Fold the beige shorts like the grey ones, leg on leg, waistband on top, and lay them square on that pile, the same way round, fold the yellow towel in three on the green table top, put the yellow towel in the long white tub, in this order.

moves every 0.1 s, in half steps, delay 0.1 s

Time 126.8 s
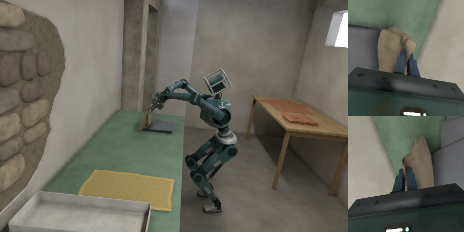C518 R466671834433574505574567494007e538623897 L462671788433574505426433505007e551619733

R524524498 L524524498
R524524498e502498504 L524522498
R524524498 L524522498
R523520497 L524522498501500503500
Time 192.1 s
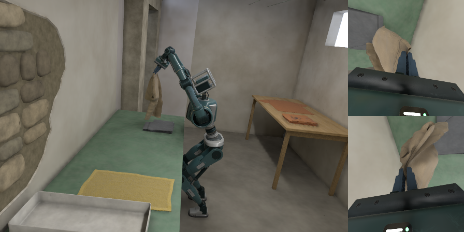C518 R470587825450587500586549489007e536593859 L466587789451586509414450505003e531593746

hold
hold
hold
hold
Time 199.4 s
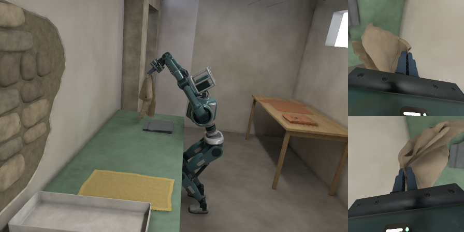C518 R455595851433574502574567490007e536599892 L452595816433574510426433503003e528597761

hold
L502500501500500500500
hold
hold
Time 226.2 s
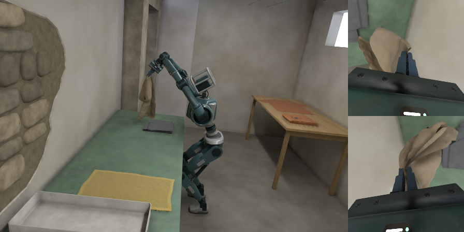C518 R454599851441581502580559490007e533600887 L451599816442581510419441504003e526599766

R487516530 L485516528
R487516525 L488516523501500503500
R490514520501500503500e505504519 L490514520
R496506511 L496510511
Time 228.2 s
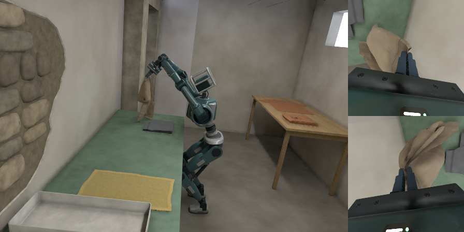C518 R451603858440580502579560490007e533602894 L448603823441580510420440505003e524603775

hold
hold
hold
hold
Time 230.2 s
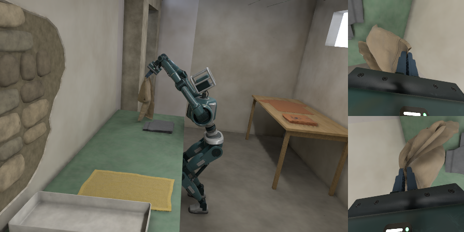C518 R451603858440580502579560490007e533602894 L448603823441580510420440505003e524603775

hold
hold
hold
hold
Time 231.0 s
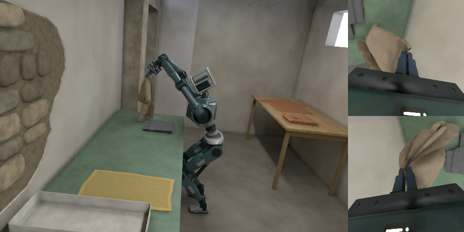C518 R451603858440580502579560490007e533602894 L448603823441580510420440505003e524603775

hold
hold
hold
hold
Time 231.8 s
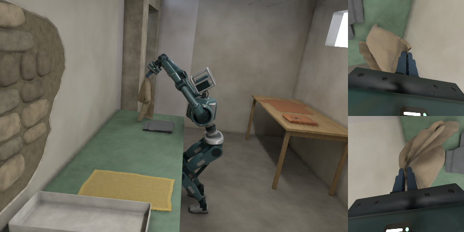C518 R451603858440580502579560490007e533602894 L448603823441580510420440505003e524603775

R504520474499500497500 L503520472
R505518475499500497500 L504518474499500497500
R505514475 L507514474
R507510474498500499500 L507510474499500497500
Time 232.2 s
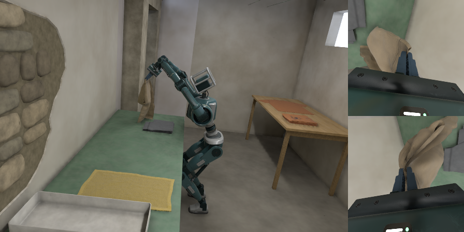C518 R452608853441581501580559489007e532603894 L448607818442581509419441504003e523601764

R509508470499500497500 L508508472
R510506471 L508508472499500497500
R510506471 L509506470
R509504470501500498500 L511506469501500498500
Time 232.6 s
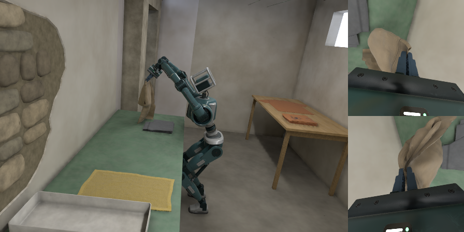C518 R453609847442582501581557489007e532603892 L450609812443582509418442505003e523600756

R510504468499500497500 L511506469501500498500
R511504469 L510506468499500497500
R510506471 L510504471499500497500
R510504471501500498500 L512504472499500497500
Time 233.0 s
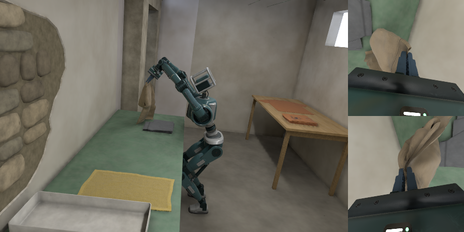C518 R455611840444583501582556489007e531602888 L452611805444582509418444505003e523600748

R513502470499500497500 L513504470
R513502470 L511504469499500497500
R512504472 L512504472
R512504472501500498500 L514504473
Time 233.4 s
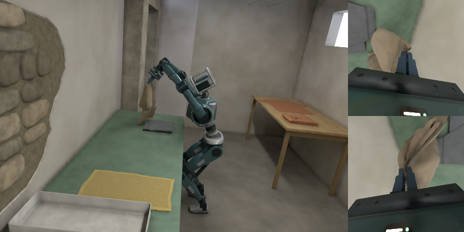C518 R458612834445583501583555489007e531601885 L454612799445583509417445505003e525600741

R515502472 L515504472501500498500e513496470
R515502472499500497500 L514502469
R515502472 L515502472499500497500
R515502472 L514504473499500497500
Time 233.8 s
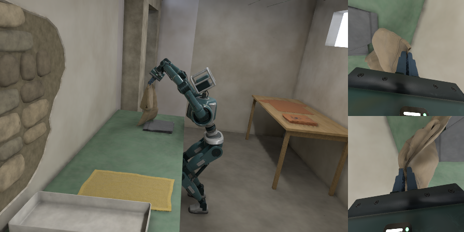C518 R460613828446584501584554489007e530600882 L457612793446584509416446505003e527600734

R515502474499500497500 L515504474499500497500
R515502474 L516502473499500497500
R516502473499498497500 L516502473499500497500
R518500474499498497500 L516502473500500496500
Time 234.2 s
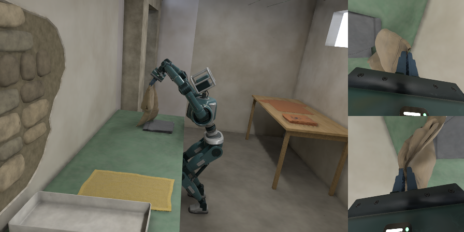C518 R463613822447585500585552489007e530600878 L460613787448585509415447505003e529600729

R518500474500500496500 L518500474500500496500
R517500475 L519500476
R511500486 L511500486499500497500
R505500496 L505500496
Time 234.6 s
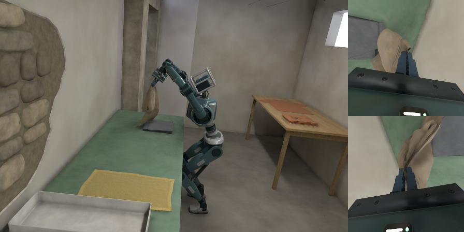C518 R467613817450586500586550489007e530599874 L464613781450586509414449505003e531601723

R502500501498500499500
hold
R500498500
hold
hold
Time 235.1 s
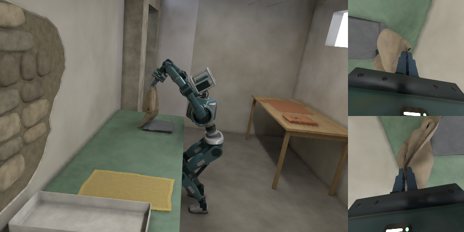C518 R467613817450587500586550489007e530599874 L464613781451587509413450505003e531601723

hold
hold
hold
hold
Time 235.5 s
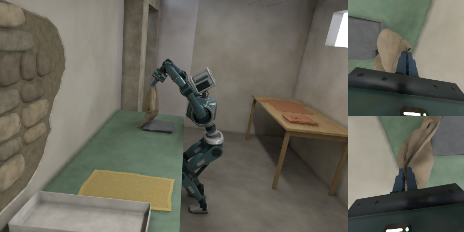C518 R467613817450587500586550489007e530599874 L464613781451587509413450505003e531601723

hold
hold
R510498499501500498500 L508500498
R519498500 L517500499499500497500
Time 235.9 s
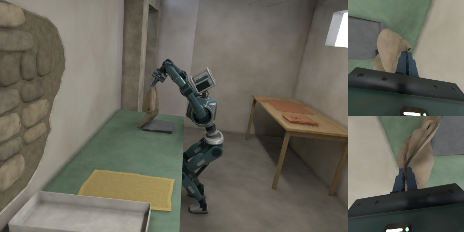C518 R467614817450587500586550489007e530599874 L464614781451587509413450505003e531601723

R527498498499500497500 L527498498500500496500
R529500499499500495500e512490507 L531498500500500496500
R532500498499500495500 L532500498499502495500
R536498498500498496500 L535500496500502493500
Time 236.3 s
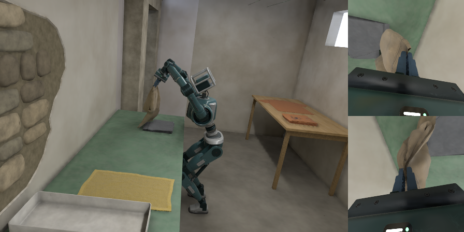C518 R473614816453588500588547489007e532598875 L470613781453588509412452505003e533601721

R536498498500498493500 L535500496500500493500
R537498497500500493500 L536500498499500495500
R534500497499500495500 L533500499499500495500
R532500498500500496500 L532500498500500496500
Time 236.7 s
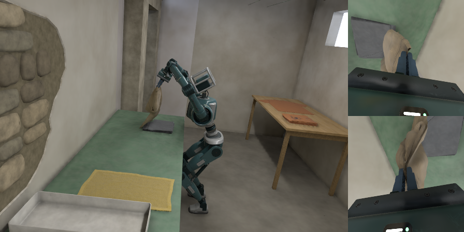C518 R480613815457590499590543489007e534596877 L477614780457590508410456506003e535600719

R526498499500500496500 L527498498500500496500
R523498497500500496500 L521500496500500496500
L513500498
R504500500
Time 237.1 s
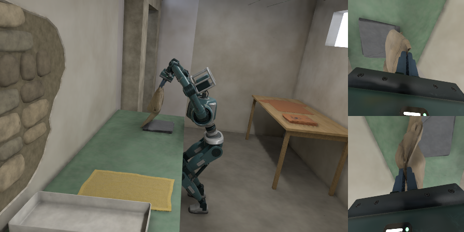C518 R486613815459591499591540489006e535596878 L482613779459591509409459506003e537600718

hold
hold
hold
hold
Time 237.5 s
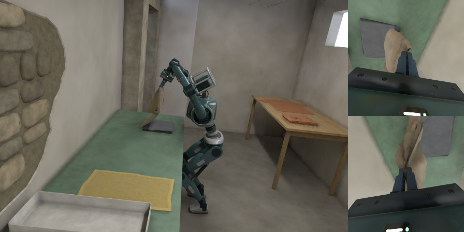C518 R486614815459591499591540489006e535596878 L483613779460591509409459506003e537600717

hold
hold
hold
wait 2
R507498500 L507500500
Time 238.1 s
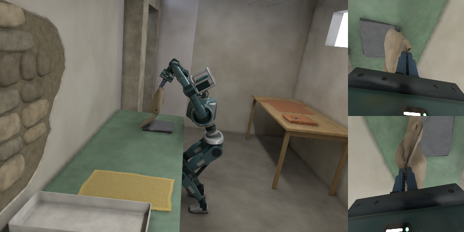C518 R486614815459591499591540489006e535596878 L483613780460591509409459506003e537600717

R515498498498500499500 L514500499499500497500
R520498498499500497500 L521498496
R524498498 L524498496499500497500
R527498498499498497500 L525498497500500496500
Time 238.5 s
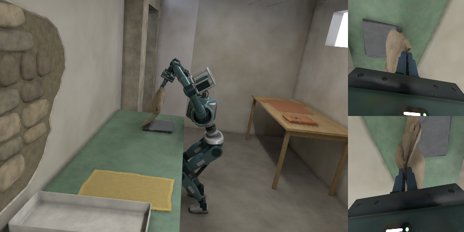C518 R489613815461592499591539489006e536595878 L486613779461592508409460506003e538600717

R528498496499498497500 L529498499500502496500
R527498498499500497500 L529498499499502497500
R530498497500500496500 L530500497498500496500
R530498497 L530498497499500495500
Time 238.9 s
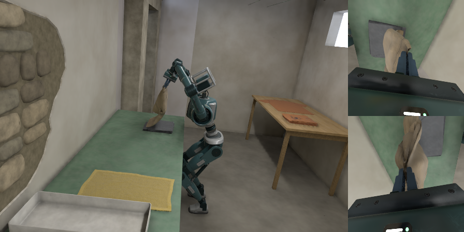C518 R495613814462593498592537490006e537594879 L492613778463592508408462507003e540600715

R530498497499500497500 L528498496
R527498498499500497500 L525500497500500496500e516496493
R524498498499500497500 L524500498e515496495
R520500498 L520498498499500497500
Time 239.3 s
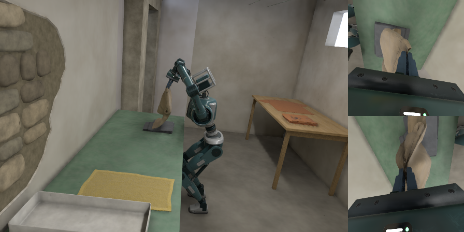C518 R501613813464593498593535490006e539594880 L497613778466594508407465507003e542600714

R515500498499500497500 L518498497
R510498499
hold
hold
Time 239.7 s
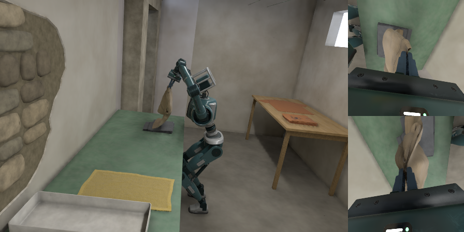C518 R504613813466594498593534490006e540593880 L500613777466594508406466507003e544599713

hold
hold
hold
hold
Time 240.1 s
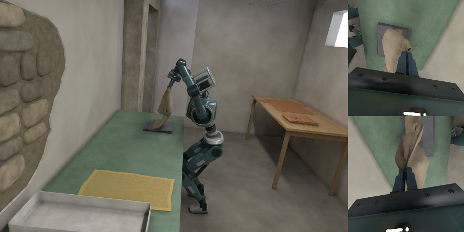C518 R504613813466594498593534490006e540593880 L500613777466594508406466507003e544599713

hold
hold
hold
hold
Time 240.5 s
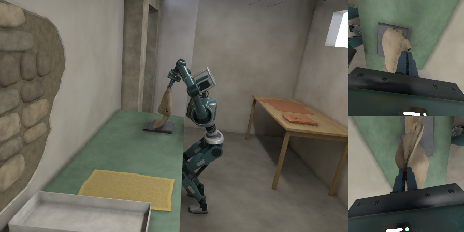C518 R504613813466594498593534490006e540593880 L500613777466594508406466507003e544599713

hold
hold
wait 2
R498500499500500496500 L499500502500500493500
R496502500500498488500 L497502501499500486500
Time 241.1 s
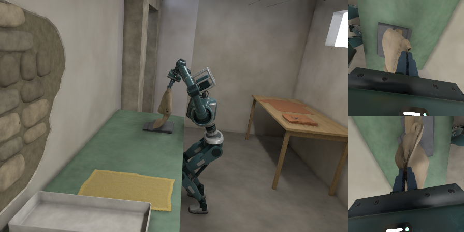C518 R504613813466594498594534490006e540593880 L500613777467594508406466507003e544599713

R495502501500498481500 L493504500500502481500
R492502502499500478500 L493504500498502480500
R493502500497500477500e486508485 L493504500497500477500
R492504502498498476500e490504485 L492504502498500476500
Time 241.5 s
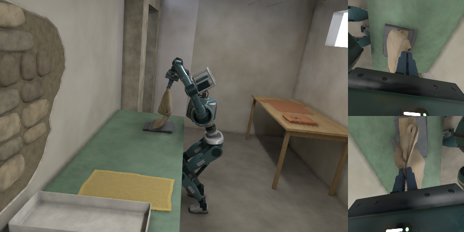C518 R502614813479598497597520490006e537595878 L499613778480598507402480508003e540599716

R492504502498498476500e492502481 L491504504499502474500
R492504502499498474500 L492504502498502473500e487492530
R492504502498498473500e488508477 L492506502498502473500e508478537
R493504500499500474500e499500474 L493504503498502476500e524466545
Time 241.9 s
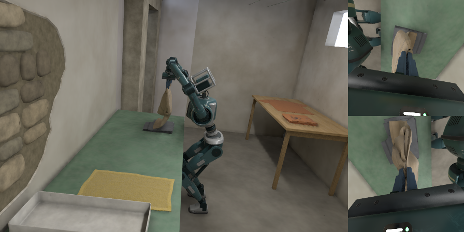C518 R500615814498600495600501492006e534596874 L497614778500600505400500509003e536599722

R493502500500500477500e516488470 L495504501497502477500e529462552
R496504500499498478500e530478462 L495502501498500480500e535460563
R497510498501498479500e545474448 L495504501499500483500e534466567
R497506501500500484500e553474434 L497502501498500487500e532472568
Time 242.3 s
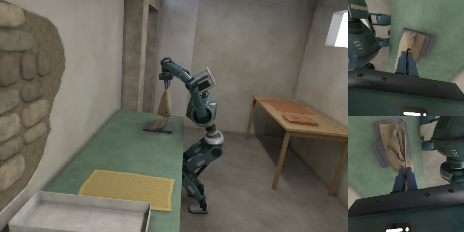C518 R499616814516599494598484492006e536594867 L496616779517599504402516510003e541591733

R495496501497502493500e547480444 L498500496e525480555
R496492502 L499498497e514490527
L498498499500500500500e505496508
L498500499
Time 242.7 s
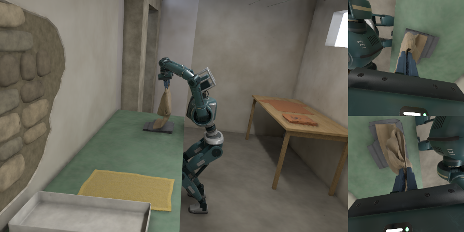C518 R498616814520598493598480492006e545590857 L495615779521598503403520510003e547587744

hold
hold
hold
hold
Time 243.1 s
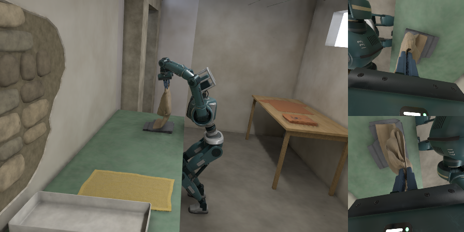C518 R498616814520598493598480492006e545590857 L495616778521598503403520510003e547586744

hold
hold
hold
hold
hold
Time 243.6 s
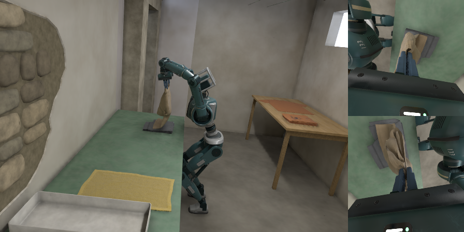C518 R498616814520598493598480492006e545590857 L495616778521598503403520510003e547586744

hold
hold
hold
hold
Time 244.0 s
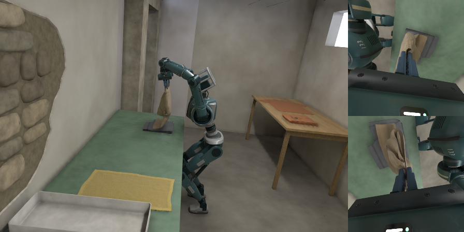C518 R498616814520598493598480492006e545590857 L495616778521598503403520510003e547586744

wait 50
R506506501 L507506500
R515512502 L515514502e510500480
R521516503e514490527 L521518501e510502468
R522520502501500503500e509492536 L522522502e508504463
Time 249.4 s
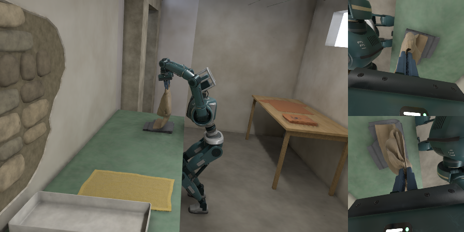C518 R500617814520598493598480492006e547589859 L497617779521598503403520510003e548586742

R524524503e509494540 L524526503501498503500e509506461
R527526502e510496538 L527526502e509508458
R528526503499500502500e507498539 L528526500e506510459
R528528503e503498542 L527530502499500502500e503512460
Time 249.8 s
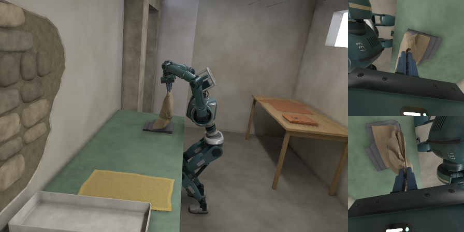C518 R505622814519598493598481492006e549588867 L502622779519598504402519510003e550587734

R530530504e501502540 L528532503499500502500e503512460
R530532504501500503500e498504538 L530532504e502514462
R528532503e496506537 L528534503502500501500e499516462
R528532503e493508535 L528534503501500503500e497518463
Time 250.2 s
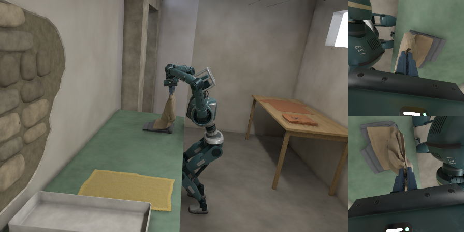C518 R511629815517598493598482492006e550588875 L508629779518598503402517510003e551590725

R528534503499500502500e491510534 L528534503e493520465
R527532505e490510532 L527532502e491520469
R525530505501500503500e487512530 L524532503500500500500e487520471
R521528503e485514526 L522530502501500503500e486520473
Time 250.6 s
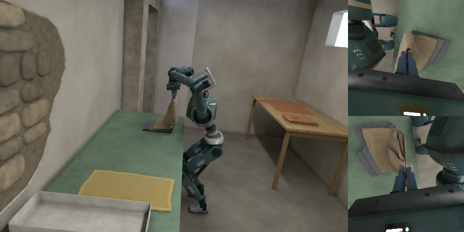C518 R517637816516599493598484492006e548590883 L514636780516599504402516510003e549594718

R522528502e484514523 L522528502e485522475
R520526502500500500500e491510518 L520526502e485520479
R517522503e495506513 L517522503500500500500e486516485
R514516504e495506513 L512518503e490512489
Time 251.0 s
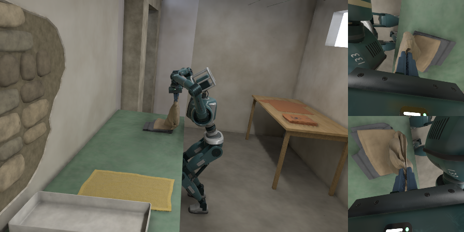C518 R522643816514599494599485492006e545592888 L519643780515599504402515510003e546599713

R508510502500500500500e496506507 L508510502e494506494
L503504499
hold
hold
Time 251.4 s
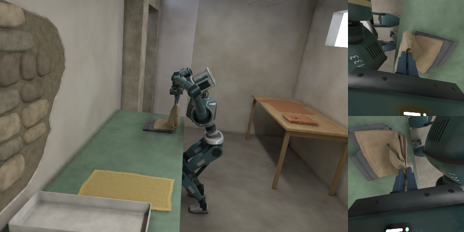C518 R524645816514599494599485492006e545593889 L520645781515599504401514510003e545600711

R500498500
hold
R501498498
hold
R500498500
hold
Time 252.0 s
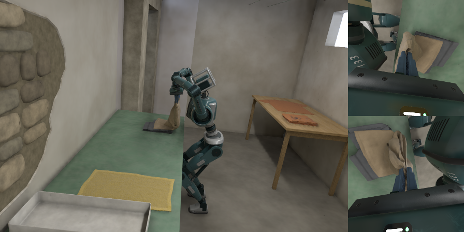C518 R524645816514599494599485492006e545593889 L520645781515599504401514510003e545600711

R500498500
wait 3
R490502501 L490502501
R477504503 L479504504
R470506503 L472506504499500497500
R470508503499500497500 L469508505
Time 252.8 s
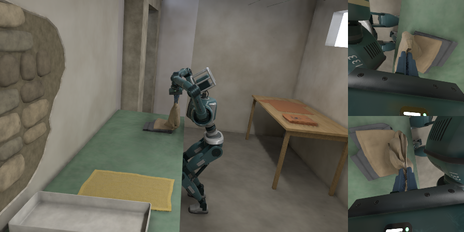C518 R522645816514599494599485492006e544593889 L519645781515599504402514510003e544600712

R468510502 L467510504
R466510503499500497500 L465512504499500497500
R465512504 L465514504
R465514504499500497500 L465516504499500497500
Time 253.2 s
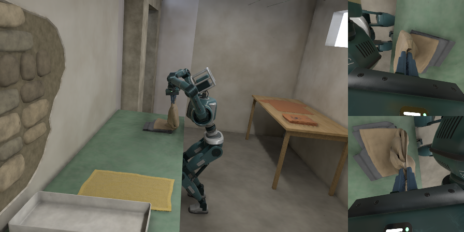C518 R515648817516599493598484492006e539596888 L512647782517599504402516510003e539601715

R463518503499500497500 L465518504499500497500
R463522503499500497500e481512493 L463522503499500497500
R463526503499500497500e481512493 L463526503499500497500
R463528503499500497500e476516493 L464530502500500496500
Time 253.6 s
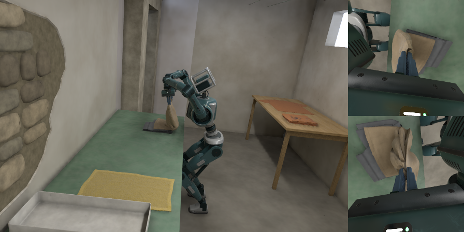C518 R507652818518598493598482492006e534599887 L504651783519598503402519510003e534603718

R463532503500500496500e474518493 L463532503500500496500
R463536503500500496500e474520493 L463536503
R463538503499500497500e474522493 L463538503499500497500
R464538502498500496500e474524493 L464540502500500496500
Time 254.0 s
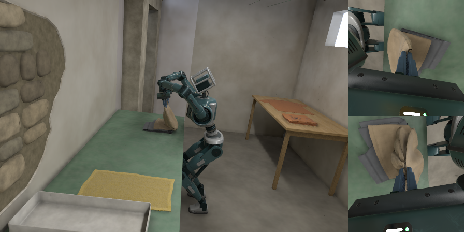C518 R499659819521598493597479492006e529603886 L496658784522598503403521510003e527605721

R463538503 L465540504500500496500
R463538503500500496500 L463540503499500497500
R463538503500500496500 L463538503498500496500
R463538503500500496500 L463538503
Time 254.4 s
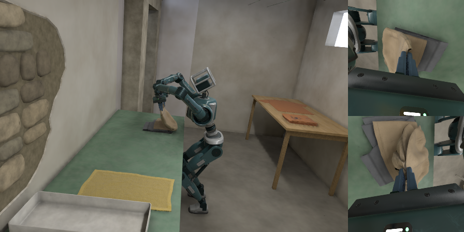C518 R491667820524597492597476492006e523608884 L488667785525597503403524510003e521609724

R463536503499500497500 L463538503500500496500
R463534503499500497500 L466536503500500496500
R465534504499500497500 L466534503500500496500
R466534505499500495500 L465534504499500497500
